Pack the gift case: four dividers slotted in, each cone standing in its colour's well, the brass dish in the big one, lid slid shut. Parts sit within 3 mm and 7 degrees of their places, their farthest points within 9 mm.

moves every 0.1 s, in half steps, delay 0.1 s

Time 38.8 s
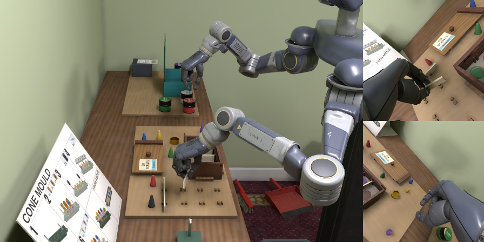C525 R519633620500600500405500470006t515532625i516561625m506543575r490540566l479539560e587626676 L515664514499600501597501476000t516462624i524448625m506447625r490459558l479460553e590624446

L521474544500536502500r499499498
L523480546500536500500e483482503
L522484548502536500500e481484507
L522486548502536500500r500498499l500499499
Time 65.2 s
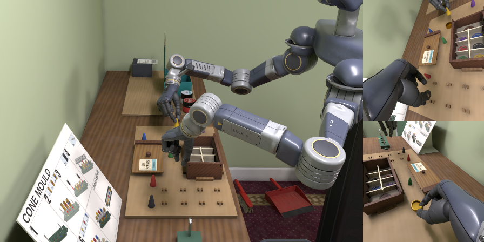C525 R506662609537587467432500426000t515538625i516557626m506544567r490541559l479540554e576640660 L509651509500600500561500421007t515469624i516438625m506456574r490460566l479461560e586612444

R534460433e500502498
R540472418498500500500e500512490
R544486410e501518484
R546498406e499522480
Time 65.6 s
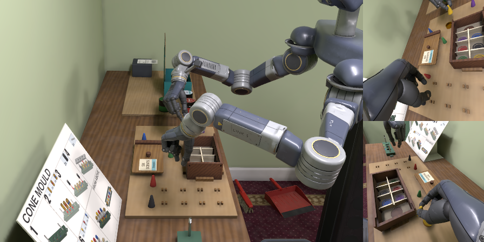C525 R513654594537587466432500426000t515538625i516557626m506544567r490541559l479540554e576640659 L509651509500600500561500421007t515469624i516438625m506456574r490460566l479461560e586612444

R546504406e498522475
R544508408e496520473
R544510408e494518473
R546514408498500502500e493518470
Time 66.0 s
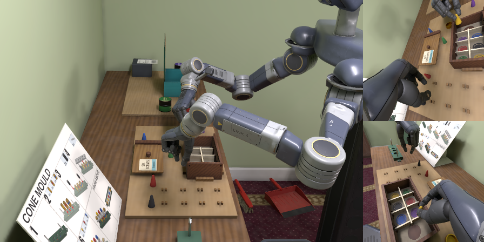C525 R522656573537587466432500426000t515538625i516557626m506544567r490541559l479540554e576645654 L509651509500600500561500421007t515469624i516438625m506456574r490460566l479461560e586612444

R546516408e491518468
R543522412e492518466
R541530416e494520464
R534540431e501522468
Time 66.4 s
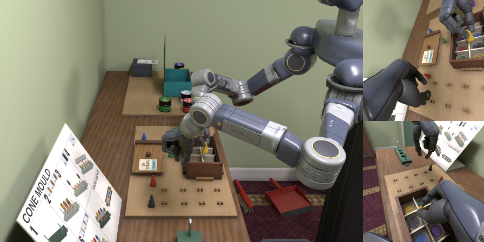C525 R532660553536587466433499426000t515538625i516557626m506544567r490541559l479540554e574649648 L509651509500600500561500421007t515469624i516438625m506456574r490460566l479461560e586612444

R527546450498500500500e510524475
R515542474e514520486
R505534493
R502526502
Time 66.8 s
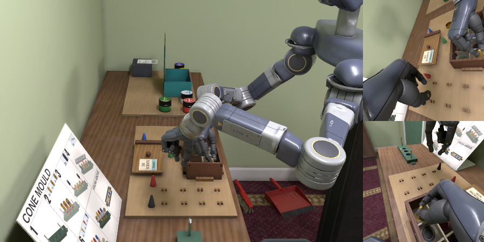C525 R536670544537586465433499426000t515538625i516557626m506544567r490541559l479540554e575653642 L509651509500600500561500421007t515469624i516438625m506456574r490460566l479461560e586612444

R502518502
R502510502
R502504502
hold
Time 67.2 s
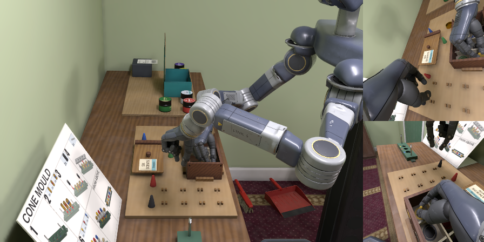C525 R536673544537586465433499426000t515538625i516557626m506544567r490541559l479540554e578655642 L509651509500600500561500421007t515469624i516438625m506456574r490460566l479461560e586612444

hold
Rt501504499i500496499
Rt500501500i500500501
Rt500498500i500501500
R502500500t500497500i500502499
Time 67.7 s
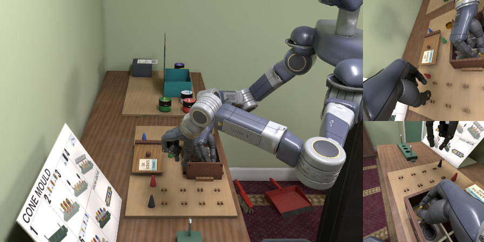C525 R536673544536586465433499426000t515537625i516558627m506544567r490541559l479540554e578655642 L509651509500600500561500421007t515469624i516438625m506456574r490460566l479461560e586612444

Rt500496500i500503499
Rt500494499i499507498m500500502r500500502l500500502
Rt500496499i499505499
Rt500498500m500500502
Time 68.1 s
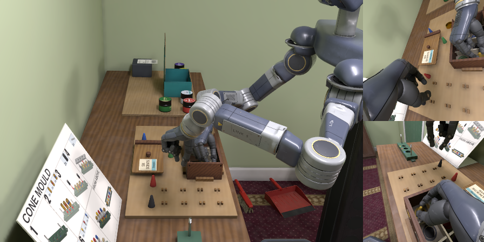C525 R536673544537586465433499426004t515533625i516561626m506544567r490541560l479540554e578655642 L509651509500600500561500421007t515469624i516438625m506456574r490460566l479461560e586612444

Ri500499500m500500502r500500502l500500502
Ri500499500m500500502
R502490502m500500502r500500502l500500502
R502476502m500500502r500500502l500500502
R501462504503500505500m500500502
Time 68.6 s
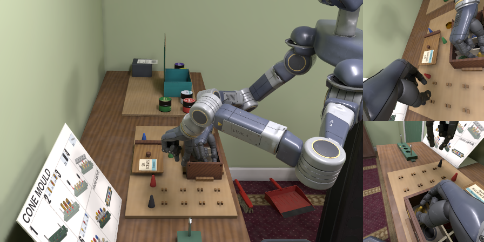C525 R536673544537586465432499426007t515531625i515563625m506544571r490541563l478540557e578655642 L509651509500600500561500421007t515469624i516438625m506456574r490460566l479461560e586612444

R502452511507500509500m500500502r500500502
R503452531510498512500m500500502
R502460559515498517500m500500502l501499501e494472537
R500474581517498521500e512478551
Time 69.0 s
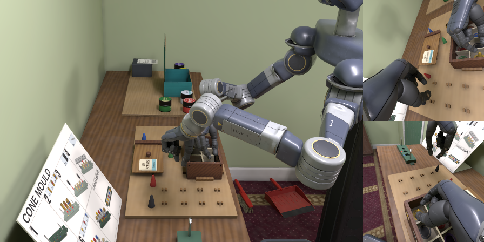C525 R536664547532590469433498426007t515531625i515563625m506543573r490541565l478540559e574651644 L509651509500600500561500421007t515469624i516438625m506456574r490460566l479461560e586612444

R502492594519498521500e529488554
R501502600521496522500
R501506600521496522500
R502506598521496522500
